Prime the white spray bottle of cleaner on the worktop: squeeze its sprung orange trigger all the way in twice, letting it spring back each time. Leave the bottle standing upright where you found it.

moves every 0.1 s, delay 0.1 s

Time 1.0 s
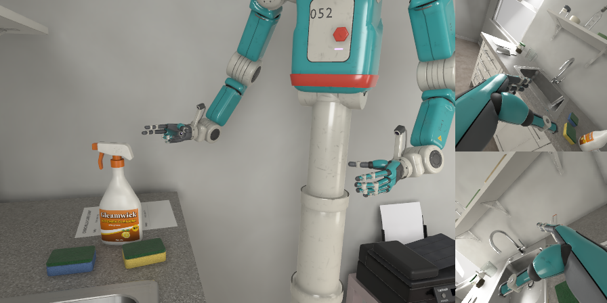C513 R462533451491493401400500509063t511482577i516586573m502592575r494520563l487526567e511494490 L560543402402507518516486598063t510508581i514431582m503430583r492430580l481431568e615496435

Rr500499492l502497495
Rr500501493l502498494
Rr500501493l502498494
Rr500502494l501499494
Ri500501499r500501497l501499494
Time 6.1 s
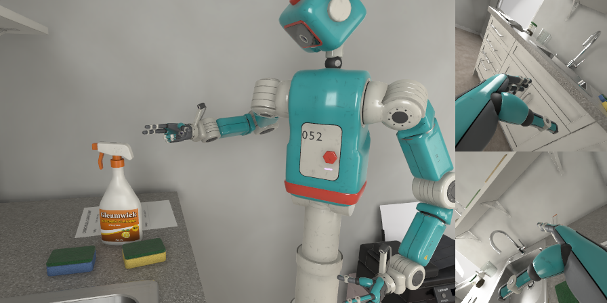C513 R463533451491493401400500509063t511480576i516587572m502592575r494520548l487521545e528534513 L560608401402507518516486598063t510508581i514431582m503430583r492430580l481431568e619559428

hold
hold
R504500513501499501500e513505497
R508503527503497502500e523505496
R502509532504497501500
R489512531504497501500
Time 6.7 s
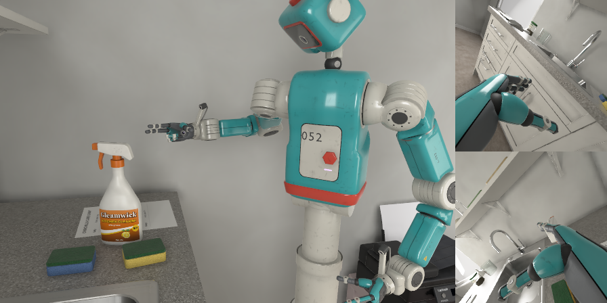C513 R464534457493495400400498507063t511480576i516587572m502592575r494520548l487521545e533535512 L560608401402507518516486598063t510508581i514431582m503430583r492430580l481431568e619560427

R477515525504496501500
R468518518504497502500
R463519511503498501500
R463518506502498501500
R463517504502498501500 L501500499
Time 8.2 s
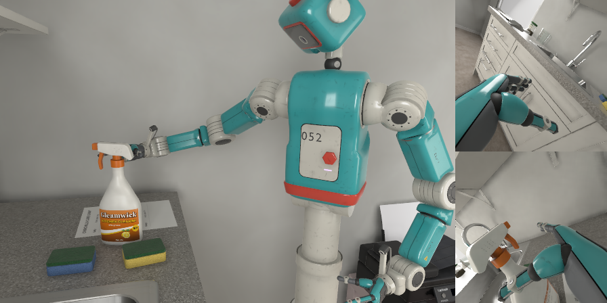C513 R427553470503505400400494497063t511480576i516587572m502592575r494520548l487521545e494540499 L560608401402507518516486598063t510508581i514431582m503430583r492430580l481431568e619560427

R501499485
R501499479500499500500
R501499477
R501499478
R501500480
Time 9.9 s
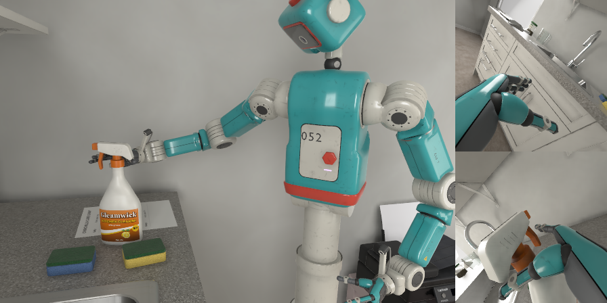C513 R427553454504505400400494496063t511483577i516580577m503587578r494521548l487522544e495542498 L560608401402507518516486598063t510508581i514431582m503430583r492430580l481431568e619560427

Rm501489502r499503497l499503496
Rt500503501i499496501r500502499l500502498
Ri499496501
Rt500502501i499495502m500497500r500501500l500501499
R503499500t500508501m500494500
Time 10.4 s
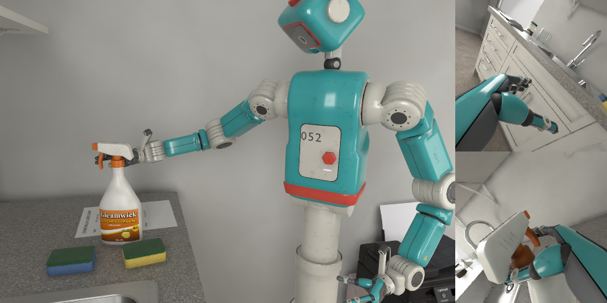C513 R427553454504505400400494496063t510492581i516571581m504571583r494526544l486525540e495542498 L560608401402507518516486598063t510508581i514431582m503430583r492430580l481431568e619560427

Rt500507501i500497501m500499500
R503499500t500505500i500499500
R504500500t500506502i499496502m500495501
Rt500521501i499487503m500486500r500500499l500500499e500497502
R503499500t501536496i498478503m500479498r500500498l500500498
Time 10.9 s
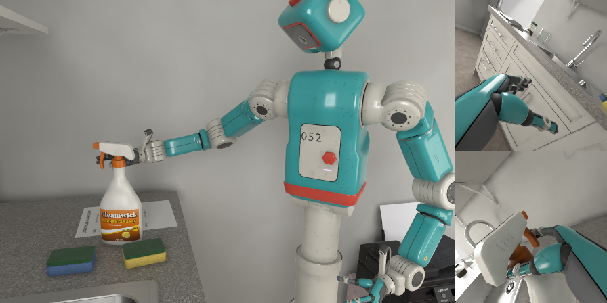C513 R428553454504505400400494496061t510498583i516570582m504569583r494526544l486526539e495543498 L560608401402507518516486598063t510508581i514431582m503430583r492430580l481431568e619560427

R503499500500500499500t502540494i498477503m499478498
R502500500500500499500t502539491i498477501m500481497r500500498
R502500500500500499500t502537489i499478500r500500498l501500498
R502500500500500498500t501537489m501486497
Rr500500498
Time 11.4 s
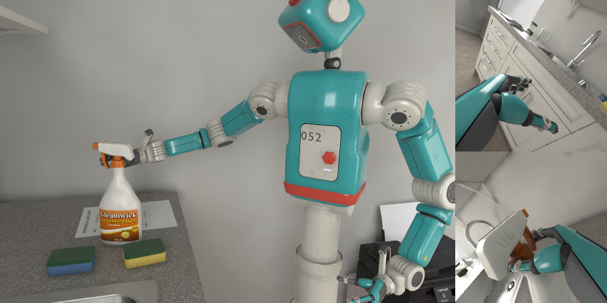C513 R428554454504505400400496496047t511505584i515563584m503559583r494526541l486526537e495541499 L560608401402507518516486598063t510508581i514431582m503430583r492430580l481431568e619560427

hold
hold
R500500500t500526495i499485501m500489499l500500499
R499500500t500508500i500495501m500497500l500500499
R499499499t500499500i500501500m500501500l500500501
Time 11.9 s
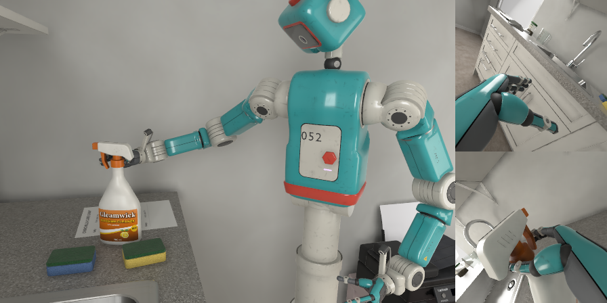C513 R428554454504505400400497496047t511505583i516564584m504560583r494526539l486526535e495541499 L560608401402507518516486598063t510508581i514431582m503430583r492430580l481431568e619560427

R499499499t500498500i499502500m500503500r500500501l500500501
R498499499t500501500m500501500
R498498499500500501500t500503501
R499498500500500502500
R499498500500500502500t500506501i500498500m499498500
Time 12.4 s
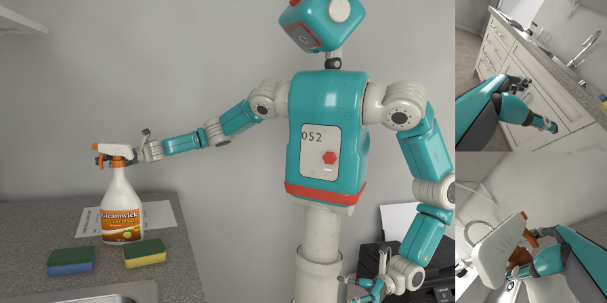C513 R426554454504505400400496496061t511496582i516568583m504566583r494526540l486526536e493541498 L560608401402507518516486598063t510508581i514431582m503430583r492430580l481431568e619560427

Rt500508501i500498500
R500498499500500501500
Rt500510502i500498501
Rt500511502
R502499500t501512502
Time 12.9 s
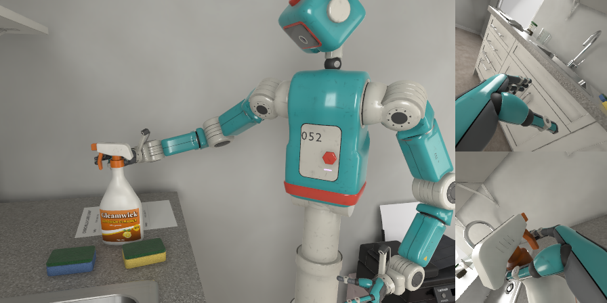C513 R426553454504505400400494496060t510496582i516567583m503566583r494526540l486526536e493541497 L560608401402507518516486598063t510508581i514431582m503430583r492430580l481431568e619560427

Rt501512502m501498501
Rt500494498i500503499m501504500r500501503l500500503
hold
Rt499493497m501504499
Rt500496499m500501500r500500501l500500501
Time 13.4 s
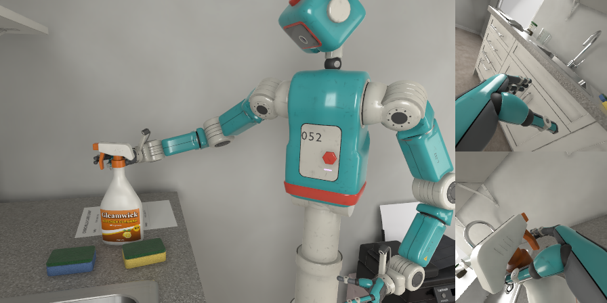C513 R426553454504505400400494496063t510492581i516570582m504570583r494527542l486526538e493541497 L560608401402507518516486598063t510508581i514431582m503430583r492430580l481431568e619560427

Rt500499500r500500501l500500501
Rt500501501m500499500
Rt500503501i500499500
hold
hold
R503499500t500504501i500495501m500495500
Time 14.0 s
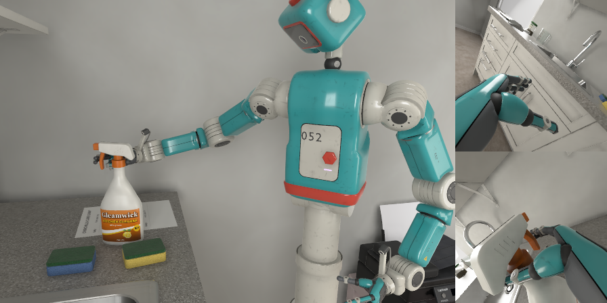C513 R426553454504505400400494496063t510491581i516569582m504570582r494527543l486526539e493541497 L560608401402507518516486598063t510508581i514431582m503430583r492430580l481431568e619560427

R504499500i500492501
R505499500m500494500
R505499500i500499500m500495500
R506500500t500504501i500499500m500499500
R506500500t500519502i499491501m500492500r500500499l500500499
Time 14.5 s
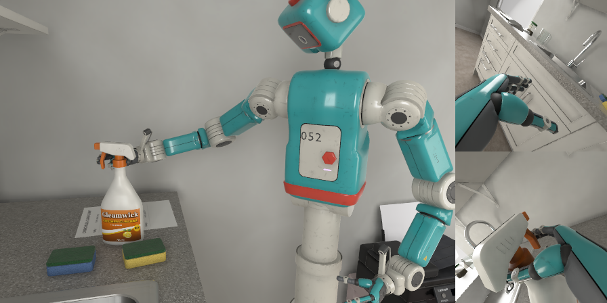C513 R427553454504505400400494496061t510494582i516565583m504565582r494527543l486526539e494541498 L560608401402507518516486598063t510508581i514431582m503430583r492430580l481431568e619560427

R505500500500500499500t501534499i498482501m499484499r500500498l500500498
R503500500500501498500t502543493i498476499m499477497l501500498
Ri498476499r500500498
R500500500500500499500t502539490i499476497l501500498
R500500500i499476497r500500498
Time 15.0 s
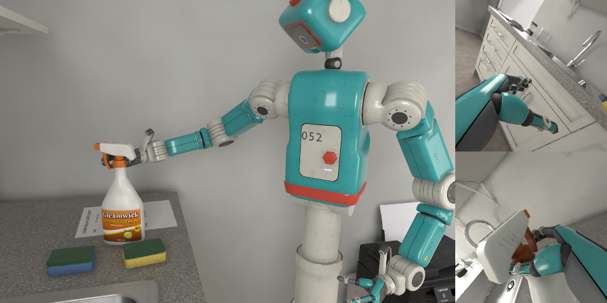C513 R429554454503505400400496497047t511503583i515561583m503558583r494527541l486526537e496541499 L560608401402507518516486598063t510508581i514431582m503430583r492430580l481431568e619560427

hold
Rt501538490r499500498l500500498
hold
hold
Rt494499500i500503500m500510500r500500499
Rt492486496i502516496m500516499
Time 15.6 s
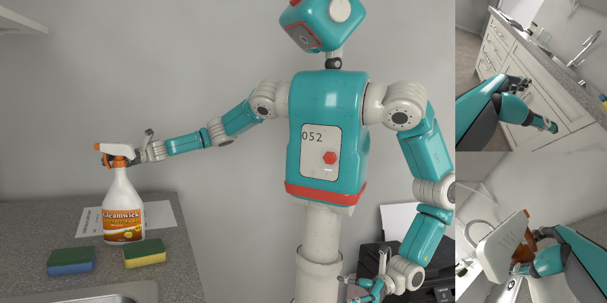C513 R429554454503505400400497496047t511502583i515560583m503557583r493527538l486526534e495541499 L560608401402507518516486598063t510508581i514431582m503430583r492430580l481431568e619560427

Rt493484494i502516495m501516498
Rt495482490i502515493m501516495
Rt498490495i501512493m500516494
Ri500511493m499511496
Ri499506496m499506498
